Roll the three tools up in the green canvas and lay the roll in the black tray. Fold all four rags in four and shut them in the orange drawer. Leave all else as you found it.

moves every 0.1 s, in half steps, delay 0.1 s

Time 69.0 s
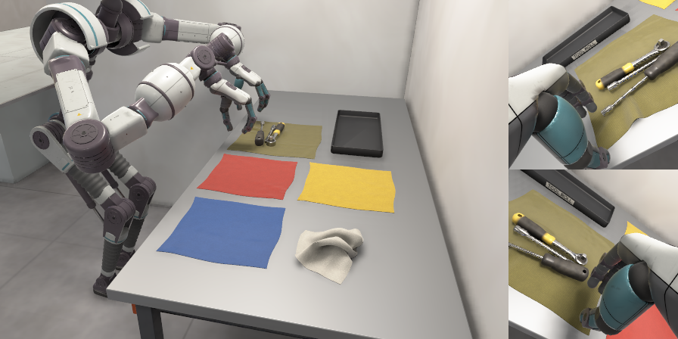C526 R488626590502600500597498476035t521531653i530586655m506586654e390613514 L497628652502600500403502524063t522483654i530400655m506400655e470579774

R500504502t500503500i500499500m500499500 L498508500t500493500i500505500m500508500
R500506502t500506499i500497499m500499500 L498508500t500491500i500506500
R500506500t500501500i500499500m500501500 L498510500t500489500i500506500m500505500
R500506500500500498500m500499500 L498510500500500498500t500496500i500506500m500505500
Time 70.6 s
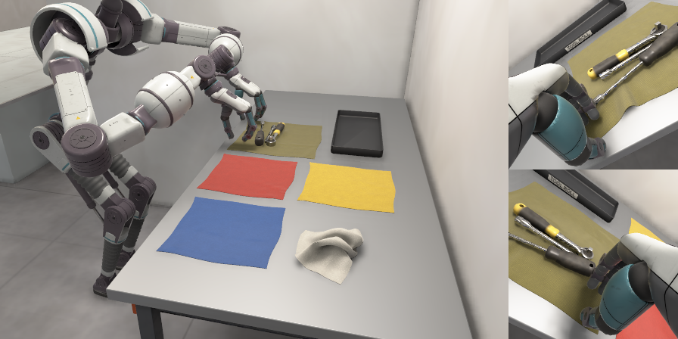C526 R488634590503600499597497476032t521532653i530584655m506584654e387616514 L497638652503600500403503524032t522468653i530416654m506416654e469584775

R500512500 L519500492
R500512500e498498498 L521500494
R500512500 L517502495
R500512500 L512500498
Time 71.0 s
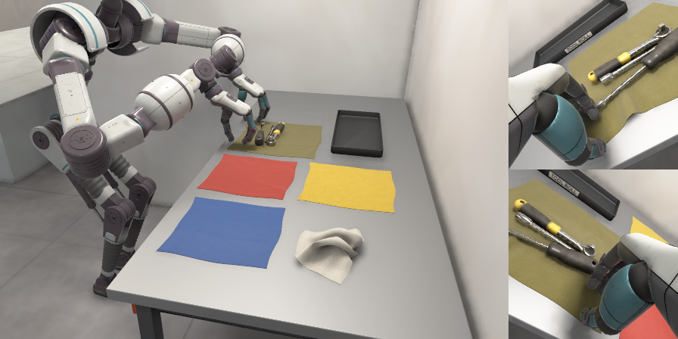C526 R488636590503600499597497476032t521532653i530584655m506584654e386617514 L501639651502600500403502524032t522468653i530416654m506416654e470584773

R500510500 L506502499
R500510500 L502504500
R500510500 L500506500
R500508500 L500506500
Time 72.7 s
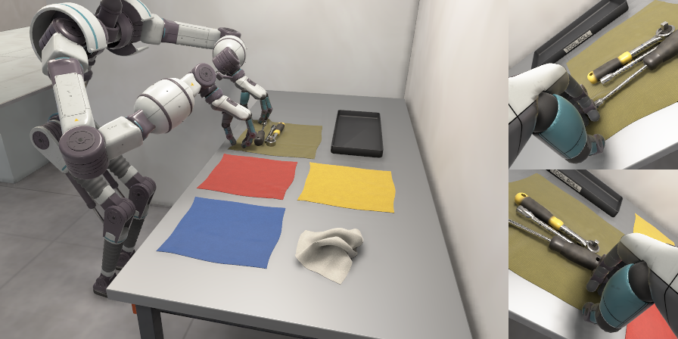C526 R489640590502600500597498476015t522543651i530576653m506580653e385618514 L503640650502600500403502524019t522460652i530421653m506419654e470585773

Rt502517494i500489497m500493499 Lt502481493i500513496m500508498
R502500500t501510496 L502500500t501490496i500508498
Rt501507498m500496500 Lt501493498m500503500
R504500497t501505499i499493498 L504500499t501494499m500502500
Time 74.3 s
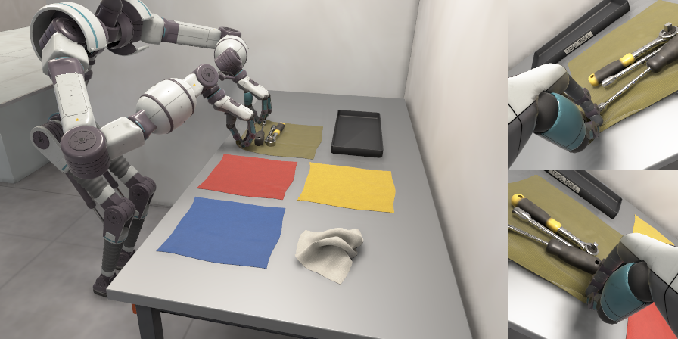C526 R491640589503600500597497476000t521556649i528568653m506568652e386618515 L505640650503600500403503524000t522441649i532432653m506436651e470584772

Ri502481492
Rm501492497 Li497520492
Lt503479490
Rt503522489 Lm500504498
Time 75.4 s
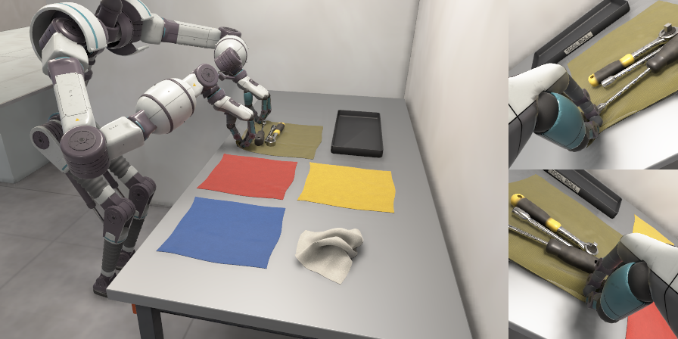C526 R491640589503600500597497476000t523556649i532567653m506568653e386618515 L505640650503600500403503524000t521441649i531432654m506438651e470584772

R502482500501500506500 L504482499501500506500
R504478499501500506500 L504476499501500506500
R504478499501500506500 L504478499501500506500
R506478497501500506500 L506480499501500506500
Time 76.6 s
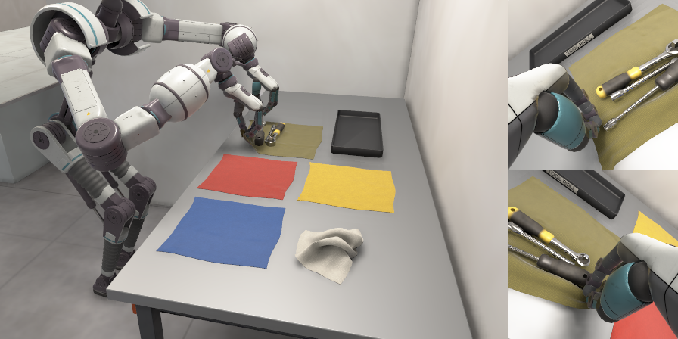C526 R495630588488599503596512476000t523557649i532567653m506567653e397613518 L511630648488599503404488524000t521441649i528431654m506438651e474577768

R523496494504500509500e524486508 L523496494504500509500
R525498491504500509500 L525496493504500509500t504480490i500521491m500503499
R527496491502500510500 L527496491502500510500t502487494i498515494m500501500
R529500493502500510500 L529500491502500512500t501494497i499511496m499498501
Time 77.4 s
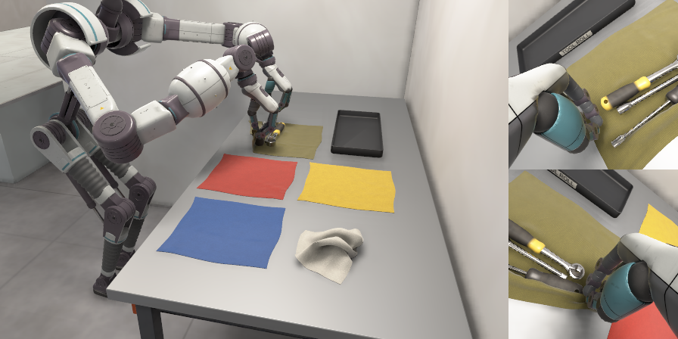C526 R505629585475597506594526477000t523557649i532567653m506567653e407609522 L520629646474596506406474523000t521444649i531431654m505435653e478576760

Ri497481492 Lt500508502m500501501
Lt500504501i500504500m500503500
Lt500502501m501503500
Rm501492497 Li499504500
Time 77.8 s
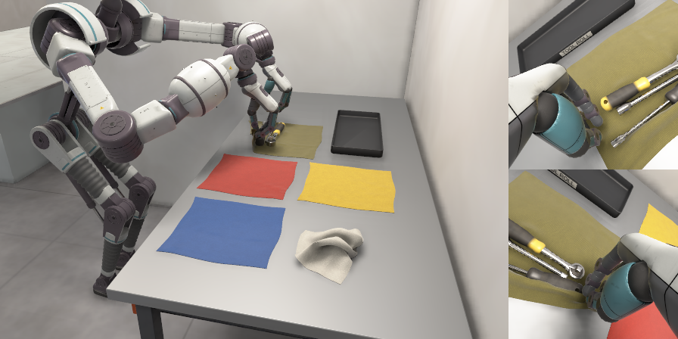C526 R505628585475597506594526477000t523557649i534566654m506567652e407609522 L520629646475597506406474523001t520454652i531430655m505433655e478576760

Lt501499501
Rt502523489
Lt501498501i500501499
Ri495481491 Lt500497500i500501499
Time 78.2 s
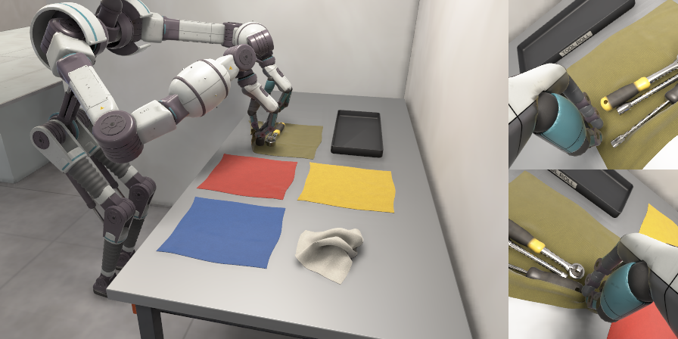C526 R505628585475597506594526477000t523557649i534566654m506565653e407609522 L520629646475597506406474523000t521453653i530434656m506435655e478576760

Lt500496500i500501499m500501500
Lt501489496i499508497m500505498
Lt503477491i499517493m501509496
Lt503478491
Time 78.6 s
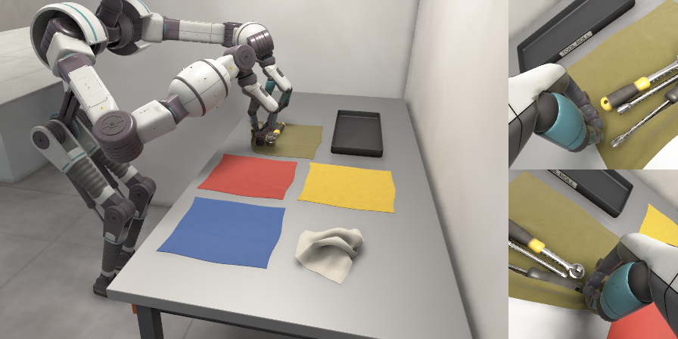C526 R505628585475597506594526477000t523557650i532567654m506565653e407609522 L520629646475597506406474523000t521450653i530435654m506437654e478576760

Lt502487495i499511496m500503499
Lt501494498i499505498m500499500
Lt500502500i500501500m500497501
Li501500500
Lm500499500
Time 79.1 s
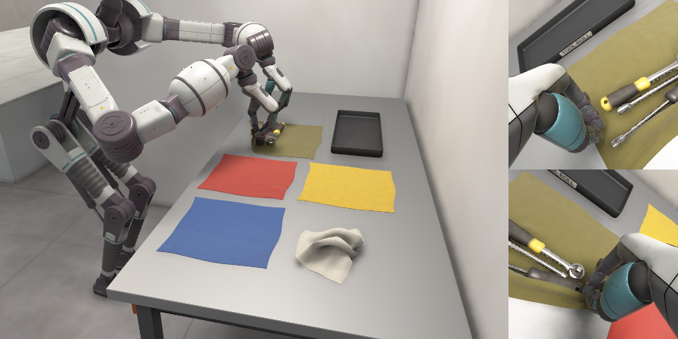C526 R505628585475597506594526477000t523557650i532567654m506565653e407609522 L520629646475597506406474523000t520450652i530436655m506437654e478576760

hold
Lt502491497i499506498m500503499
Lt503479492i499514494m500507497
Lt503479491i499514493
Lt502488495i499509496m501503498
Lt501496498i498503499m501500500
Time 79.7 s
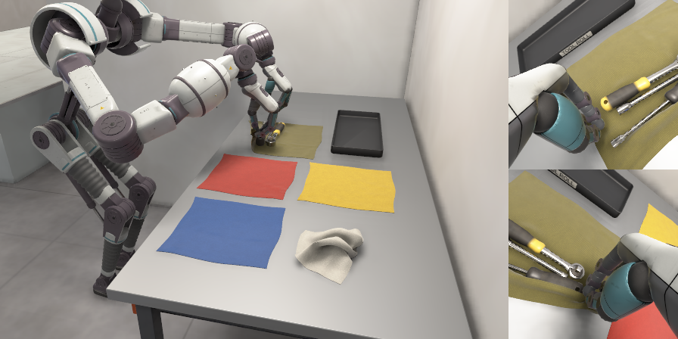C526 R505628585475597506594526477000t523557650i532567654m506565653e407609522 L520629646475597506406474523000t520447651i532438654m505439653e478576760

Lt500504501i498498501m500498501
Lt500503500i499499500
Lt500502500
hold
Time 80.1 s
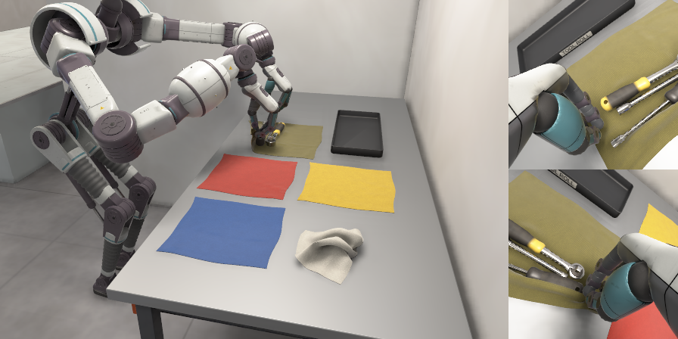C526 R505628585475597506594526477000t523557650i532567654m506565653e407609522 L520629646475597506406474523000t520450652i531436655m506438654e478576760

Lt501499500i500501500
Lt502486495i500510496m501504498
Lt504474489i499518492m501508495
Lt504475489m501508495
Lt502484493i496509495m500505497
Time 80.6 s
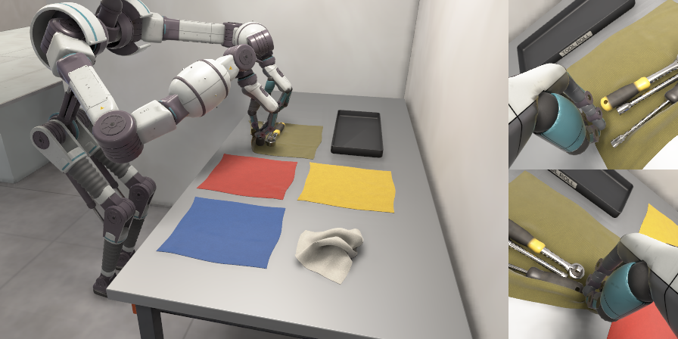C526 R505628585475597506594526477000t523557650i532567654m506565653e407609522 L520629646475597506406474523000t521445650i536442652m506438653e478576760

Lt501495498i495500500m500503499
Lt500502500i496496501m499501500
Lt500508502i499495502m499499501
hold
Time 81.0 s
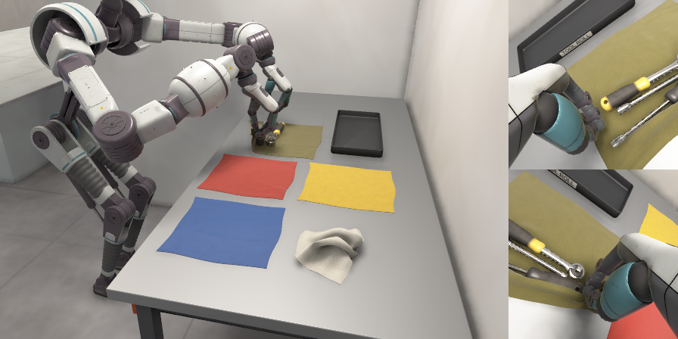C526 R505628585475597506594526477000t523557650i532567654m506565653e407609522 L520629646475597506406474523000t519445649i532438653m505437654e478576760

Lt501507502m500499501
Lt500502500i500500501
Lt502487495i499509496m501504497
Lt504474489i498518491m501509495
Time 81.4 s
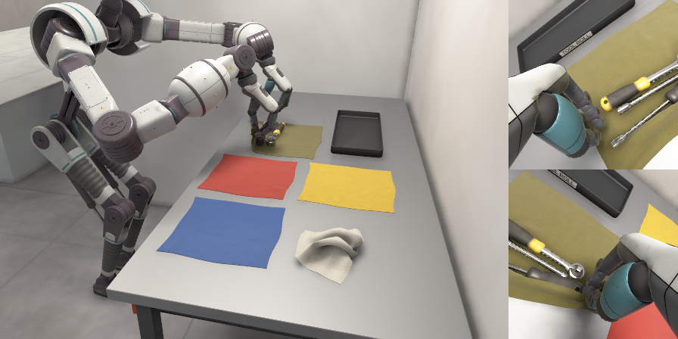C526 R505628585475597506594526477000t523557650i532567654m506565653e407609522 L520629646475597506406474523000t519451650i532435655m505436655e478576760

Lt504473488i498519490m501510495
Lt503483493i497511495m501506497
Lt502493497i499505498m501504498
Lt504500500i504503500m501502500
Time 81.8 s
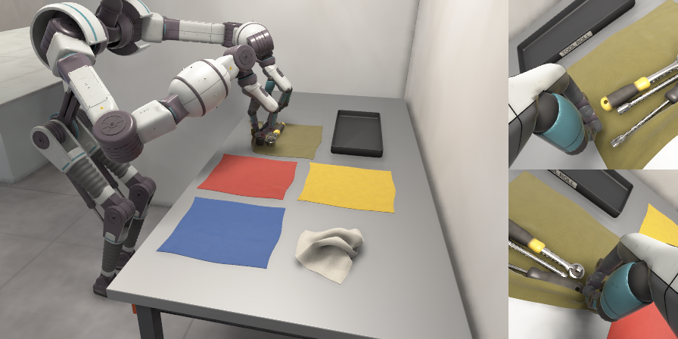C526 R505628585475597506594526477000t523557650i532567654m506565653e407609522 L520629646475597506406474523000t518442648i531439653m505437654e478576760

Lt500507502i499496502m500499501
Lt500510503i500495502m500498501
Lm499498500
Lt500507502
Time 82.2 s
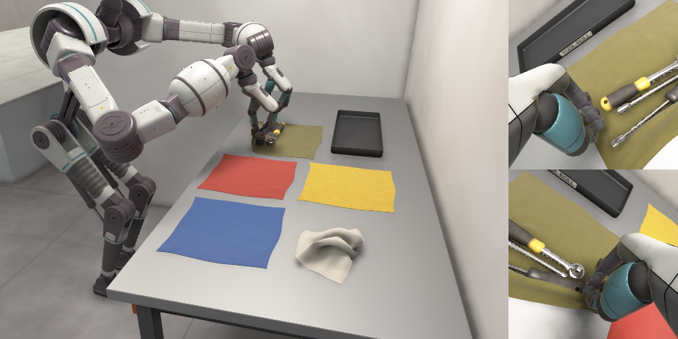C526 R505628585475597506594526477000t523557650i532567654m506565653e407609522 L520629646475597506406474523000t519448650i533436655m505435655e478576760

Lt501494498i499505498m500503499
Lt503480493i498514494m501507497
Lt505470487i497520490m502511494
Lt504475488
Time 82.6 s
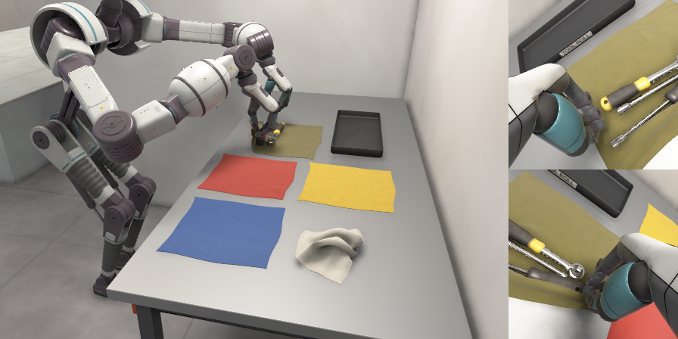C526 R505628585475597506594526477000t523557650i532567654m506565653e407609522 L520629646475597506406474523000t519445649i533439653m504437654e478576760

L496500503t505481491i501513493m501507496
L483500505499504494500t506489495i506510496m501504498
L465500510496506489500t504503500i505499500m500497500e486498533
R498500500 L458500514495508485500t500516504i500486504m499491502e483498538
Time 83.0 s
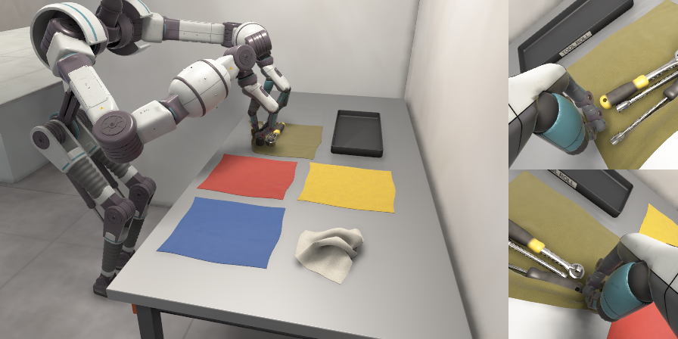C526 R505628585475597506594526477000t523557650i532567654m506565653e407609522 L518629646478597506406477525000t519442647i534441652m504436654e478576761

L460498515495508485500i500487504e481502540
L461502511493508485500t500514503i501489502m501493501e480506536
L465504510493508485500i500494501
L467504510496508487500t501503501i499497500
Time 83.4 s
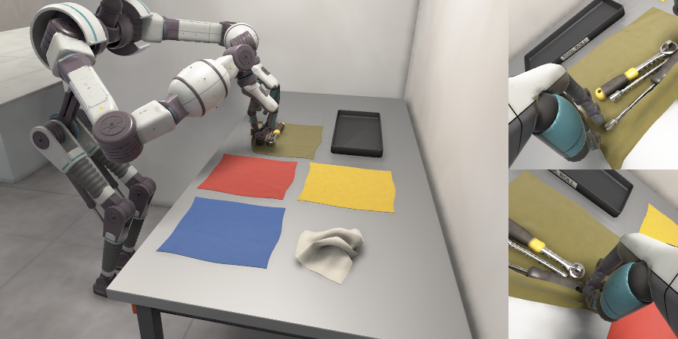C526 R504628585475597506594526477000t523557650i532567654m506565653e407609522 L510629649489599502405489531011t518458651i534426656m504427656e474576769

L471504509496508487500t501502501i498498499m501498499
L475504509496508487500t502500501i498500499
L481504508495508485500t501501501i498499500m500498500
L485504505493508485500i498499500
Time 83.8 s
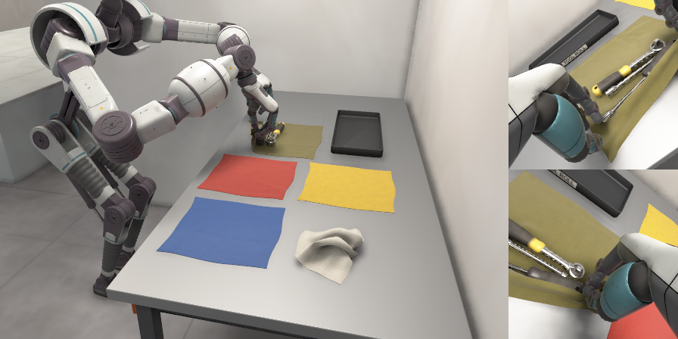C526 R504628585475597506594526477000t523557650i532567654m506565653e407609522 L505630650500600500407500536015t520460652i532424655m505425655e470578775

L489506504494508487500t501500500m500499500
L494512501496506491500
L498516500t501499500
L500524500i500501500m501500500
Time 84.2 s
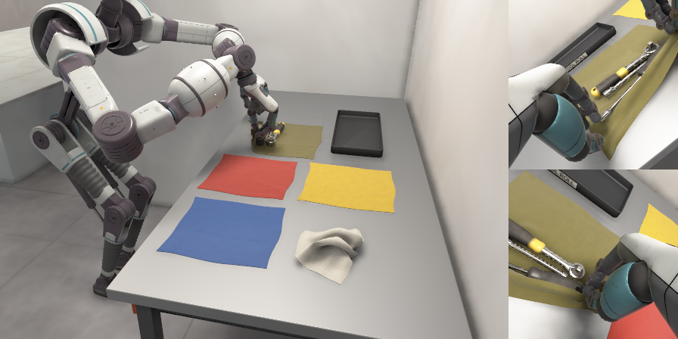C526 R504628585475597506594526477000t523557650i532567654m506565653e407609522 L503631651508600496409509541016t521461653i530423655m505424655e467580779

L502530500i500501499e498508500
L500532500e498510500
L500530500500498498500e498512500
L498524500
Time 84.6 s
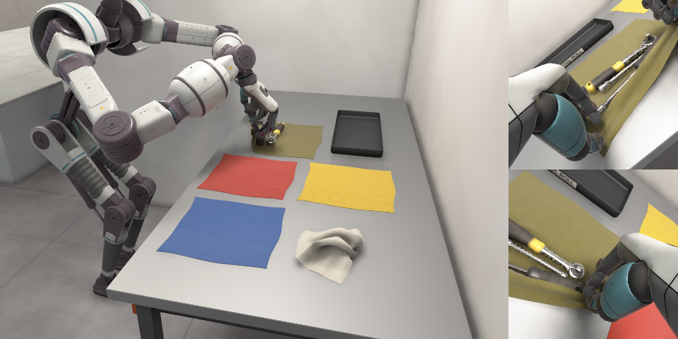C526 R504628585475597506594526477000t523557650i532567654m506565653e407609522 L503637651508600496409509541015t521460653i530425654m506424655e466583779

L498516500498500498500
L500508500
Lt501503501i500497501m500497500
L502504500t501504501i500497500
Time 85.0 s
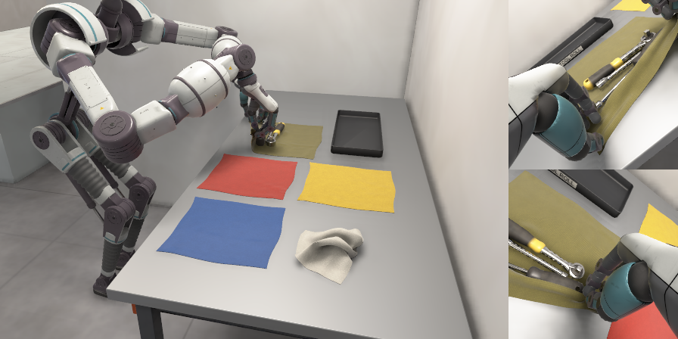C526 R504628585475597506594526477000t523557650i532567654m506565653e407609522 L503640651509599495409511540015t521460653i530424654m506424655e465584780

L504504499
L506504497t501508501i500496500m500496500
L506504497t501505501i500499500m500499500
L508504497t501508500i500496500m500496500
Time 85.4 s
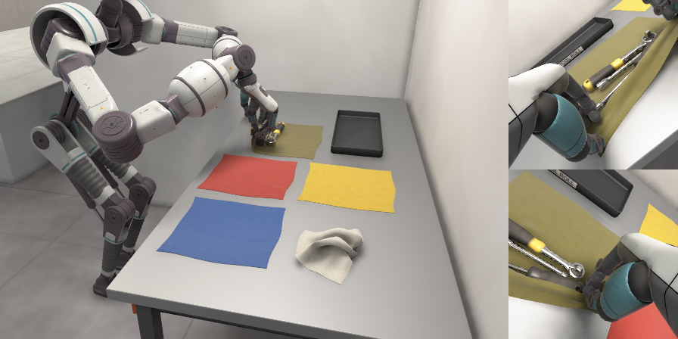C526 R504628585475597506594526477000t523557650i532567654m506565653e407609522 L504639650509599495409510540023t521464653i530420655m506420655e466584780

L509502496t501506500i500499500m500499500
L509502496t501508500i500495500m500496500
L509502496i500498500m500498500
L508502497t501507500i500495500m500495500
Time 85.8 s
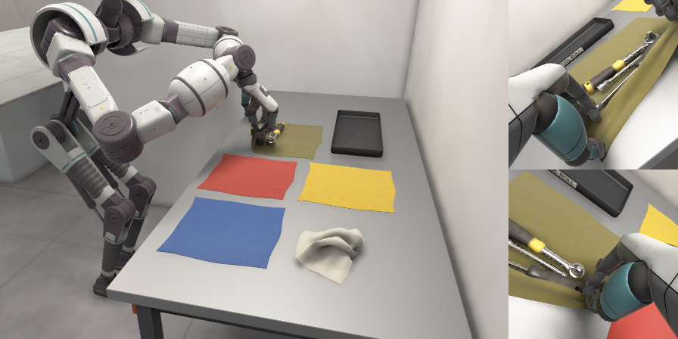C526 R504628585475597506594526477000t523557650i532567654m506565653e407609522 L506639650509599496409510540033t521470653i530417654m506416655e466584779

L508502497500500500500t501505500i500497500m500498500
L508502497t501507500i500495500m500495500
L508502497500500502500t501504500m500497500
L507502495t501506500i500494500m500495500
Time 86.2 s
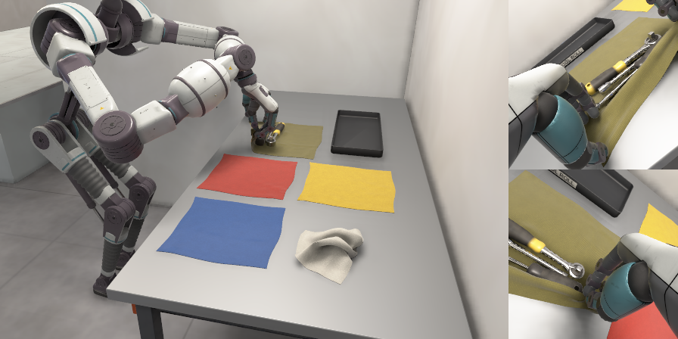C526 R504628585475597506594526477000t523557650i532567654m506565653e407609522 L507639649509600496409510540044t522476653i530412654m506412655e467584778

L507502495t500504500i500497500
L508502497502500500500t500506500i500495500m500495500
L506502497t501509500i499492500m500493500
L504502497500500500500t500510500i500492500m500492500
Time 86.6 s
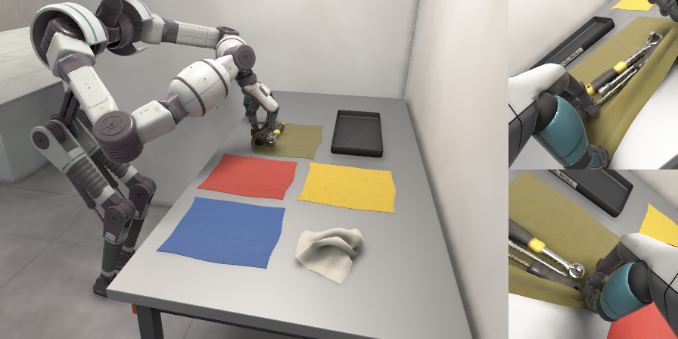C526 R504628585475597506594526477000t523557650i532567654m506565653e407609522 L508639649508600497409509540055t522482653i530407654m506406655e468584777

L502502500i500494500
hold
Lt500502500i500499500
hold
Lt500499501
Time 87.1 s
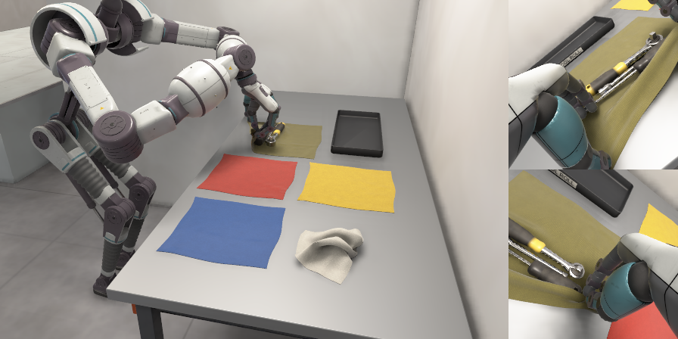C526 R504628585475597506594526477000t523557650i532567654m506565653e407609522 L509639648508600497409508540069t522489653i530400654m506400655e468584776

Lt500498501
hold
Lt500497500
Lt500497500
Lt500496500
Lt500496500
hold
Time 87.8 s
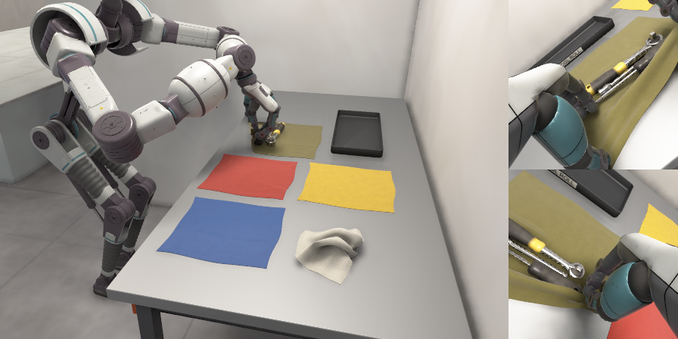C526 R504628585475597506594526477000t523557650i532567654m506565653e407609522 L509639648507600497409508540066t521486653i530400654m506400655e468584776

Lt500497500
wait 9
Lt500500499
hold
hold
Lt500500501
Lt500500501
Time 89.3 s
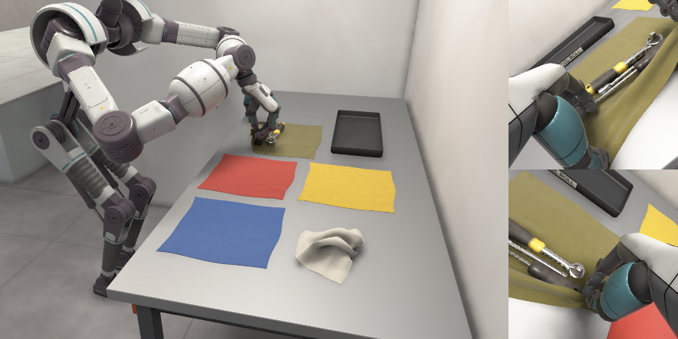C526 R504628585475597506594526477000t523557650i532567654m506565653e407609522 L509639648508600497409508540063t521484652i530400654m506400655e468584776

hold
hold
Lt500501500
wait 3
Lt500501500
hold
hold
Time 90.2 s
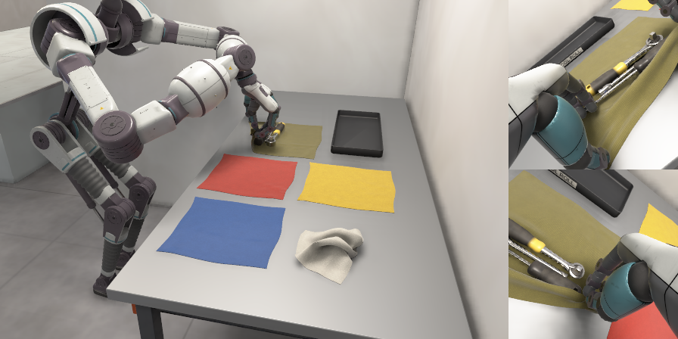C526 R504628585475597506594526477000t523557650i532567654m506565653e407609522 L509639648508600497409508540063t521484653i530400654m506400655e468584776

hold
hold
hold
Lt500502500
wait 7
L496504503500500500500t500500501i500501500m500501500
L493504505t500496500i500504500m500505500
L491504506t500495500i500505500
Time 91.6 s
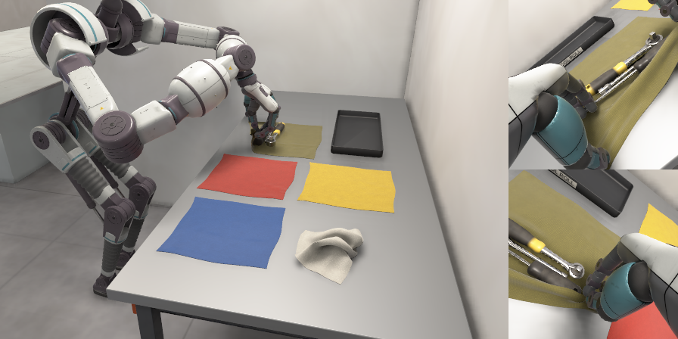C526 R504628585475597506594526477000t523557650i532567654m506565653e407609522 L508639648507600497409508540063t521483654i530400654m506400655e468584776

L492504503500500502500t500496500i500505500m500505500
L494504503t500496500i500505500m500505500
Lt500497500i500504500
L498504500502500502500t500494499i500504499m500503499
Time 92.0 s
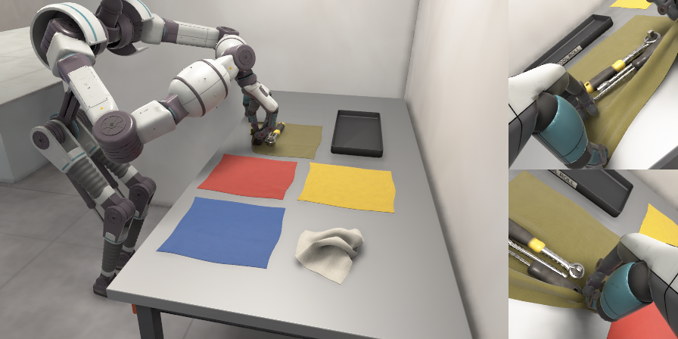C526 R504628585475597506594526477000t523557650i532567654m506565653e407609522 L507639649506600497409507541049t522477653i530407654m506407655e467584777

L500504500t500501500i500501500m500501500
L502506500501500504500t500499500i500501500m500501500
L502506500501500504500t500501500i500499500m500499500
L502508500503500504500
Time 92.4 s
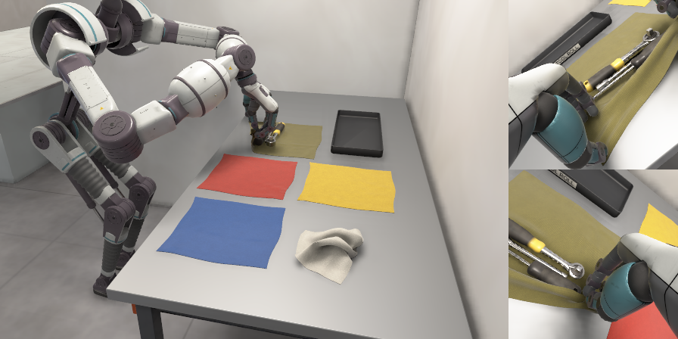C526 R504628585475597506594526477000t523557650i532567654m506565653e407609522 L507640649504600498409504541045t521475653i530409654m506409654e468584777

L500510500
L502508502500500502500t500501501i500500501e500498500
L502508502t500499500m500501500e500496500
Lt501495500i500503500m500502500
